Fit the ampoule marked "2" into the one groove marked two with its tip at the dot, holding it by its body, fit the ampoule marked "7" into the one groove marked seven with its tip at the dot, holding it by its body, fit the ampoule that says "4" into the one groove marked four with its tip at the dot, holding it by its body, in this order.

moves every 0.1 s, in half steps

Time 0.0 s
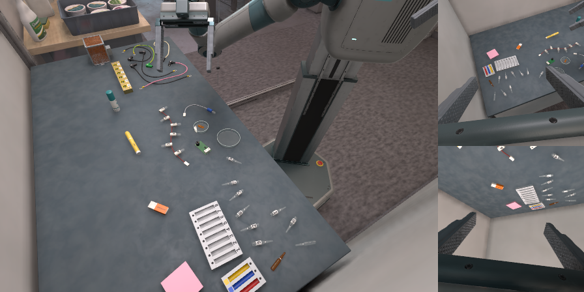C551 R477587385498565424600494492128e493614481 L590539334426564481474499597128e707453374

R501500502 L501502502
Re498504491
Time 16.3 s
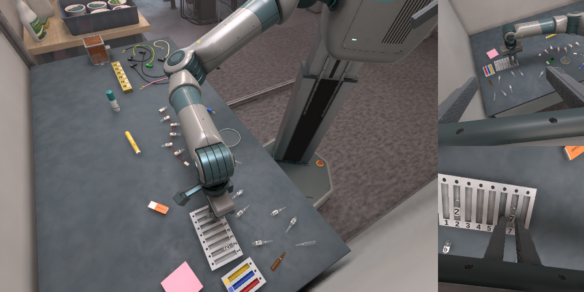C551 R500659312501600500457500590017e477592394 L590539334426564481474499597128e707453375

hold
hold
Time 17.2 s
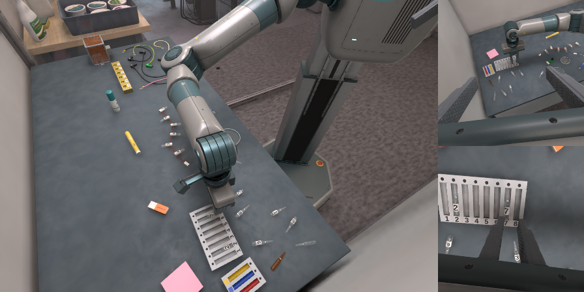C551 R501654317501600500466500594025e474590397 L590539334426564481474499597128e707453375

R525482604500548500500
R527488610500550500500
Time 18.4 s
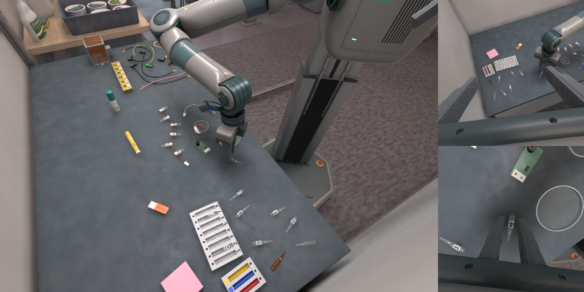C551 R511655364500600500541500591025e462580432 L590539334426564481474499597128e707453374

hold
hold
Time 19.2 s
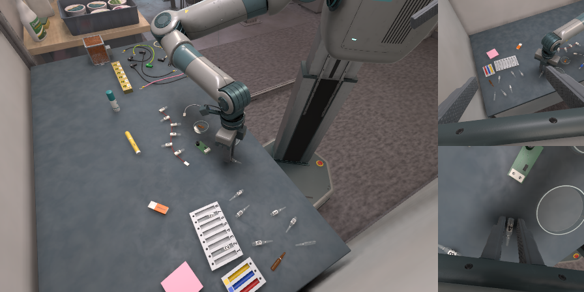C551 R511660364500600500542500591022e463582432 L590539334426564481474499597128e707453375

R501510502500500500497
hold
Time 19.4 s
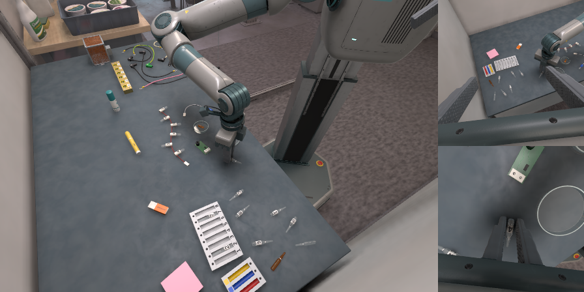C551 R511661364500600500542500591019e463582432 L590539334426564481474499597128e707453375

hold
hold
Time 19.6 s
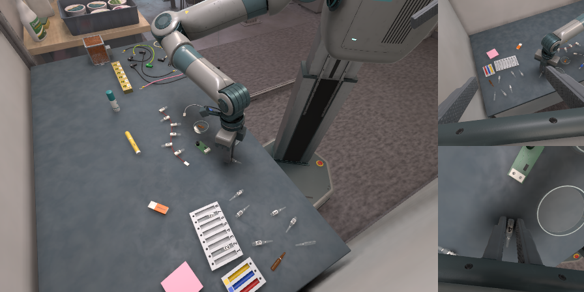C551 R511661364500600500542500591019e463582432 L590539334426564481474499597128e707453375

R501500502500500500497
hold
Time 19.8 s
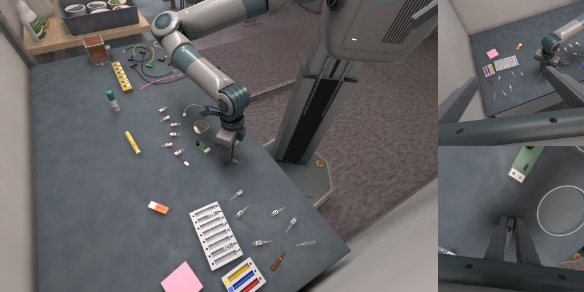C551 R511661364500600500542499591016e463582432 L590539334426564481474499597128e707453375

R501500502500500500497
hold
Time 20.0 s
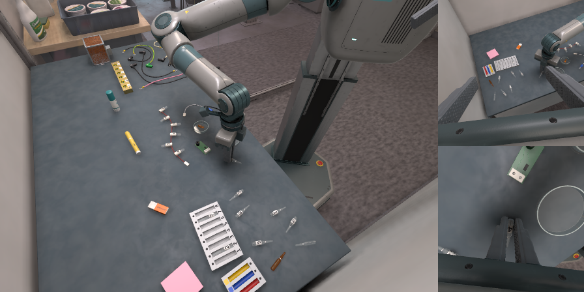C551 R511661364500600500542499591013e463582432 L590539334426564481474499597128e707453375

R501500502498500501497
hold
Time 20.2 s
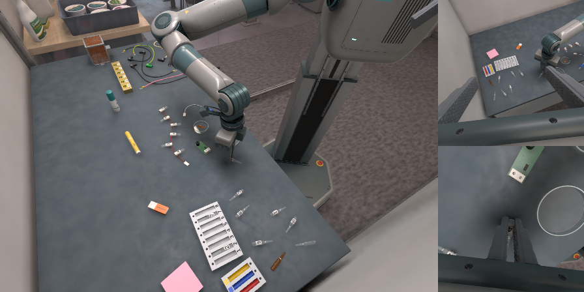C551 R511661364500600500542500591010e463582432 L590539334426564481474499597128e707453375

R501502502500500500497
hold
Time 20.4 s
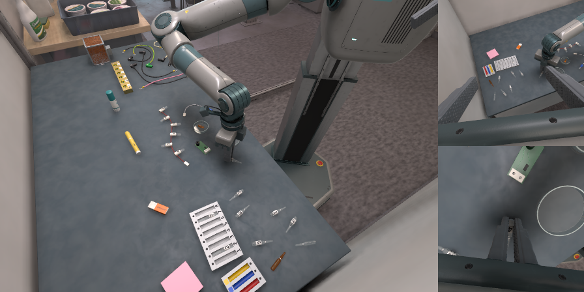C551 R511661364500600500542500591010e463582432 L590539334426564481474499597128e707453375

hold
hold
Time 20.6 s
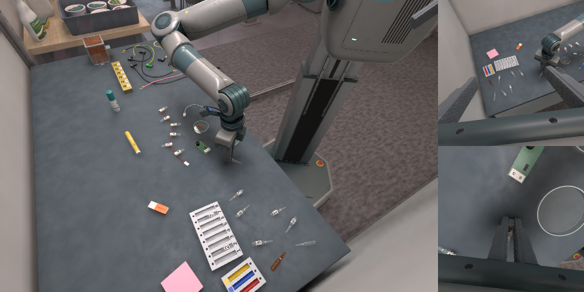C551 R511661364500600500542500591010e463582432 L590539334426564481474499597128e707453375

R501490502
R502478499500502500500
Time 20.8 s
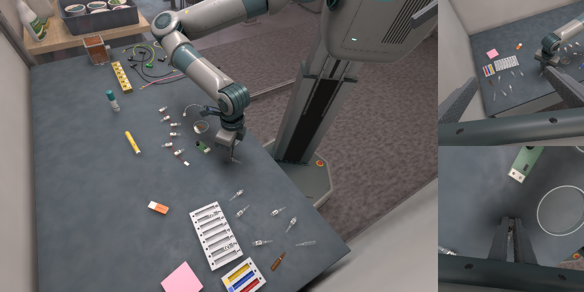C551 R511660364500600500542499591010e463582432 L590539334426564481474499597128e707453375

R501468492498514501500
R499468480498530501500
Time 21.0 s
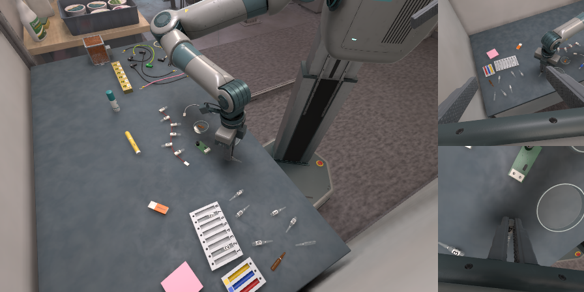C551 R511657363500600500546500589010e462581432 L590539334426564481474499597128e707453375

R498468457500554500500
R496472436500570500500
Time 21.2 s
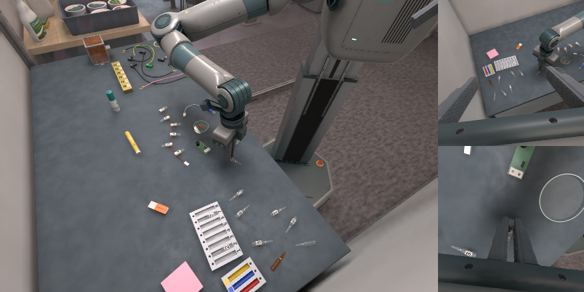C551 R511654359500600500561500579010e463582430 L590539334426564481474499597128e707453375

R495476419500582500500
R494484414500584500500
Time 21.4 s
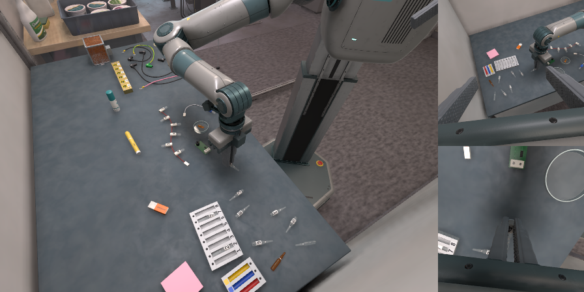C551 R510652353500600500574500567010e465586425 L590539334426564481474499597128e707453375

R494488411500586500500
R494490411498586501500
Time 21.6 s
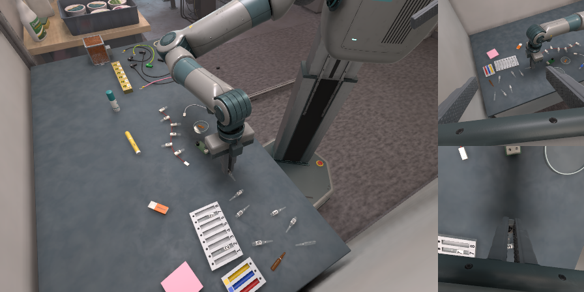C551 R509651343501600500592499539010e468591419 L590539334426564481474499597128e707453375

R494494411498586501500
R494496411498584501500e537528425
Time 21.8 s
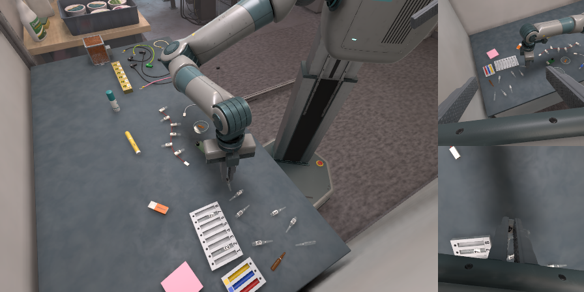C551 R509650335501600500599499513010e471595413 L590539334426564481474499597128e707453375

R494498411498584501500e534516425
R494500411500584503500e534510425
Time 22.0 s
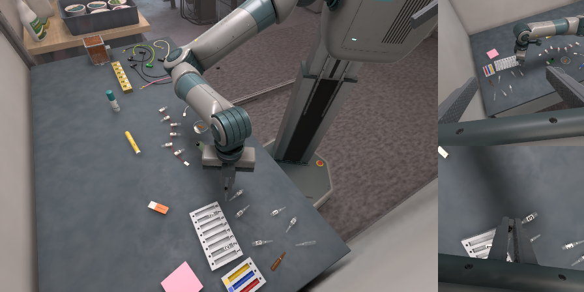C551 R508650328501600500599499487010e474597406 L590539334426564481474499597128e707453375

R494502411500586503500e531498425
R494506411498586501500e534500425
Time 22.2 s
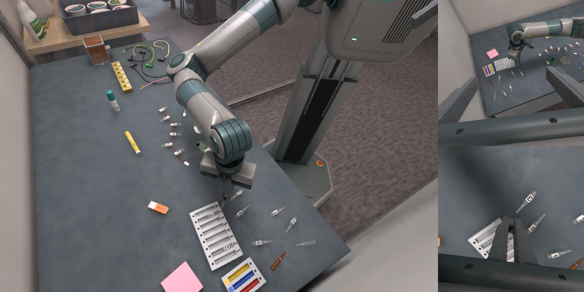C551 R508651319500600501592500462010e477597399 L590539334426564481474499597128e707453375

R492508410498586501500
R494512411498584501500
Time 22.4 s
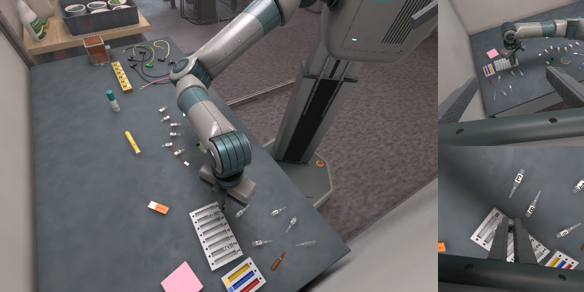C551 R507651311501600501579500439010e481597393 L590539334426564481474499597128e707453375

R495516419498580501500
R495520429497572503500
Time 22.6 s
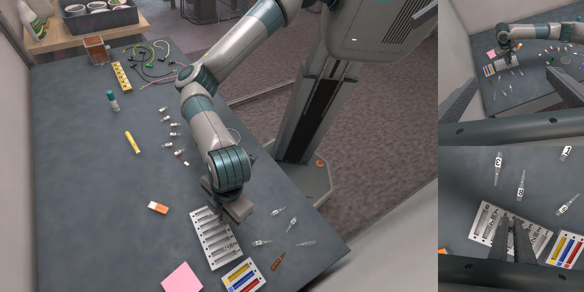C551 R506653304501600501562500421010e485599386 L590539334426564481474499597128e707453375

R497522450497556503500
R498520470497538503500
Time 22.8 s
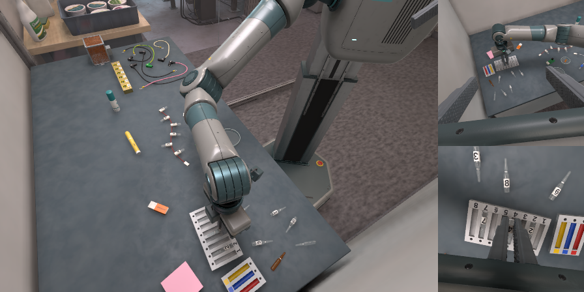C551 R506655299500600500548500412010e489600382 L590539334426564481474499597128e707453375

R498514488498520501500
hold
